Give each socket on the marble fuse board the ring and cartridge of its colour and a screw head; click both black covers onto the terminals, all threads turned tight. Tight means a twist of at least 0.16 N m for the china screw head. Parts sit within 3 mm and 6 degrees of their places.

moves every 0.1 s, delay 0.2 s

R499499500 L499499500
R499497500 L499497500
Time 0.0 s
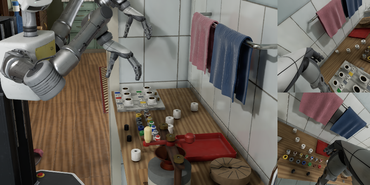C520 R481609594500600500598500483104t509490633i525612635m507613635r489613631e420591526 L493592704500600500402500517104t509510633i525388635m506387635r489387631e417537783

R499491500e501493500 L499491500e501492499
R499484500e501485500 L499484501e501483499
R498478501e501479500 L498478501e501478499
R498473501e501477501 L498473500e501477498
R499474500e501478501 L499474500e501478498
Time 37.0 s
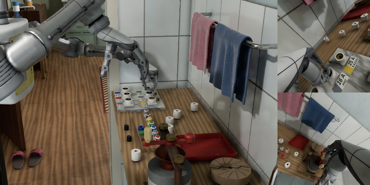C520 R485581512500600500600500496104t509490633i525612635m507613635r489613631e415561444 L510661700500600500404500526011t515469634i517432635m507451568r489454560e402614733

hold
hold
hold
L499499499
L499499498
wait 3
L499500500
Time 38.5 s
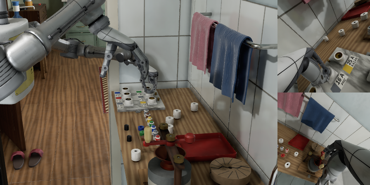C520 R485581512500600500600500496104t509490633i525612635m507613635r489613631e416561444 L510663700500600500403500526011t515469634i517432635m507451568r489454560e401615732

hold
hold
Lt501494499i501504499
L499500500t500499500i500500499
Lt500501500i500499500
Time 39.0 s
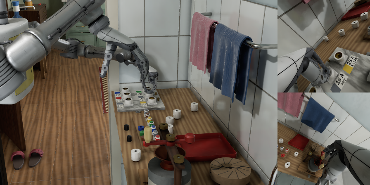C520 R485581512500600500600500496104t509490633i525612635m507613635r489613631e416561444 L510663700500600500404500526011t515469634i517432635m507451568r489454560e401615732

hold
L499499500t500500499i500499500
Lt500500499i500498500
Lt499504500i500493500m500500501r500500501
Lt499506500i499490500m500501506r500502505
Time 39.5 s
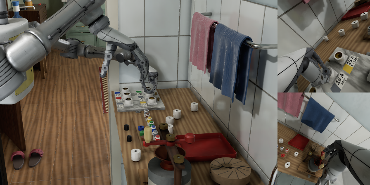C520 R485581512500600500600500496104t509490633i525612635m507613635r489613631e416561444 L510663700500600500403500526014t515472634i517431635m507451568r489454560e401615732

Lt499504501i499493501r500503507
Lm500500506r500503507
L499492499500501500500m500500506r500501506
L499482497500502500500i500501500m500500502
L498478486500503500500m500500502r500499502
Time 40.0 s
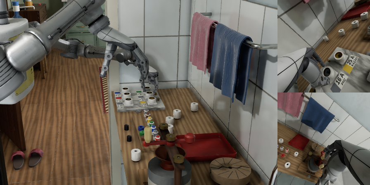C520 R485581512500600500600500496104t509490633i525612635m507613635r489613631e416561444 L510663700500600500404500526024t514477634i516422636m507452575r489457568e401615732

L496479471500505500500m500501503r500500501
L494485459500507500500r500500501
L493492451500509500500
L493497447500511500500
L493499446500512500500
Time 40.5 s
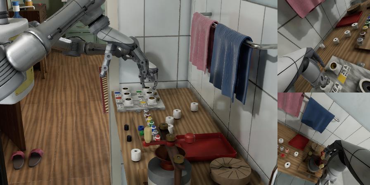C520 R485581512500600500600500496104t509490633i525612635m507613635r489613631e416561444 L508654686500600500406500535023t514477635i516422636m507453580r489457571e405613732

L493499446499512500500
L493499446499513500500
L493499446499513500500
L493499447500513500500
L493499447500513500500
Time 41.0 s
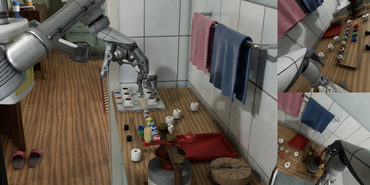C520 R485581512500600500600500496104t509490633i525612635m507613635r489613631e416561444 L505653656500600501417500556023t514477635i516422636m507453580r489457571e415619725

L493499447499513501500e527514473
L493499447499512501500e527513471
L492499447499511500500
L492501448500511500500
L493503449500510500500
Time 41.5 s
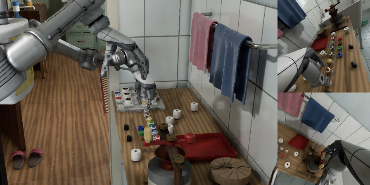C520 R485581511500600500600500496104t509490633i525612635m507613635r489613631e416561444 L502653627500600501433499574023t514477635i516422636m507453580r489457571e430625712

L494507457499508500500
L495513468499506500500
L497518481
L498520493499501499500
L498517500
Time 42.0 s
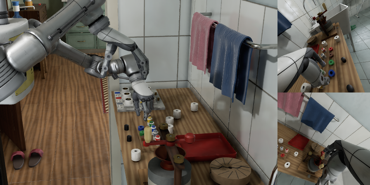C520 R485581511500600500600500496104t509490633i525612635m507613635r489613631e415560444 L499658603499600501445499583023t514477635i516422636m507453580r489457571e440630697

L499511502
L499507501
hold
hold
hold
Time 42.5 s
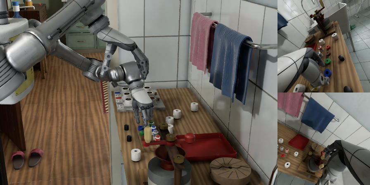C520 R485581511500600500600500496104t509490633i525612635m507613635r489613631e415560444 L499665603500600500445500584023t514477635i516422636m507453580r489457571e438634695

hold
hold
L499499502
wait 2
L500504501t500498500i500502500
L500509501t501494500i500505500
L499508501t501494500i500506500
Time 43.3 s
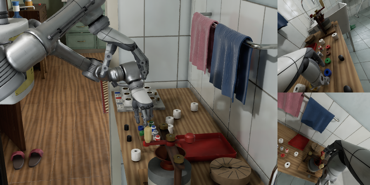C520 R485581511500600500600500496104t509490633i525612635m507613635r489613631e415560444 L499665603500600500445500584023t514477635i516422636m507453580r489457571e438634695

L499504500t501494500i500506500
L499502500t501495500i500506500
Lt501495500i500506500
Lt500498499i500503499
Lt500494498i501507498m500500499r500500499
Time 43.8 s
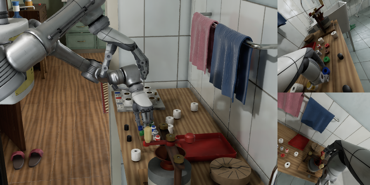C520 R485581511500600500600500496104t509490633i525612635m507613635r489613631e415560444 L499669603500600500445500584012t515469635i516429636m507453580r489457571e437636695

Lt501489497i502511497m500500497r500500497
Lt501488497i502511497m500500496
L499497501t501487497i502512497r500500497
L499490501t501487497m500500497r500500497
L499481501t501488497m500500497r500500497
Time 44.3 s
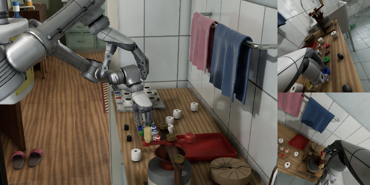C520 R485581511500600500600500496104t509490633i525612635m507613635r489613631e415560444 L499669603500600500445500584010t515468634i517431636m507453576r489457568e437636695

L499474503t501488497m500500497r500500497
L498470508500498500500t501488497m500500497r500499497
L495472520500495500500t501488497m500500497r500499497
L493480534500494500500t501488497m500500497r500499497
L491488545500492501500
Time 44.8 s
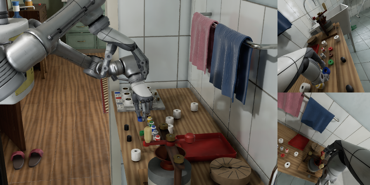C520 R485581511500600500600500496104t509490633i525612635m507613635r489613631e415560444 L499657606500600500443500582010t515468634i517431636m507453572r489456563e439631697

L490495552500490501500t501488497m500499498r500499499
L489498553500489500500
L489499553500489500500t501488497m500499498r500498499
L490500552501488500500
L490500552501487501500e463490527
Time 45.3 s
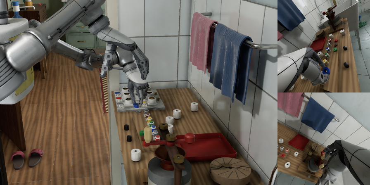C520 R485581511500600500600500496104t509490633i525612635m507613635r489613631e415561444 L494652631500600499430501571010t515468634i517431636m507452568r489455561e426626715

L490499553500487501500e462488525
L489500552500488500500
L489500552501487500500
L490499552501487500500
L490499552501487500500
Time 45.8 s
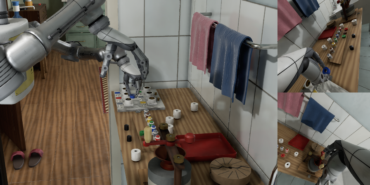C520 R485581512500600500600500496104t509490633i525612635m507613635r489613631e415561444 L488653660500600499415500552010t515468634i517431636m507452567r489453560e403618730

L489500552501487500500
L489500552501488500500
L489499552500489500500e470485507
L490500552500489500500
L490501552501490500500
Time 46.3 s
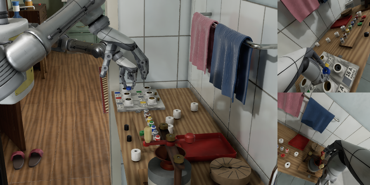C520 R485581512500600500600500496104t509490633i525612635m507613635r489613631e416561444 L483652689500600500405500530010t515468634i517431636m507452567r489453560e383607739

L490504547501491500500
L491508539501493500500
L495512525501495500500
L497515512
L498514504501499500500
